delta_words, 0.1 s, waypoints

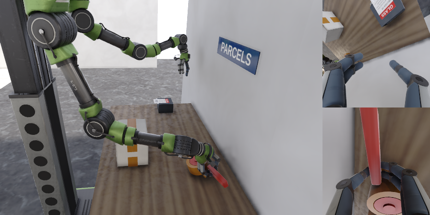R 250 683 772, 43 90 10, -82 43 -37, 16, tips 0 -17 146, 12 16 145, -12 16 145. L 177 445 1518, -1 87 -50, 56 42 72, 60, tips 0 39 146, 12 -38 147, -12 -38 147. Base. Camera 744, 1 43 90, 100 -3 0

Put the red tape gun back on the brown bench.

R right 18 down 26 tipnear 3 cw 1 tipleft 21 close 14t500526488i500480493m500480491 L right 0 tipaway 0 close 1t500500500i500500500m500500500 B501500500
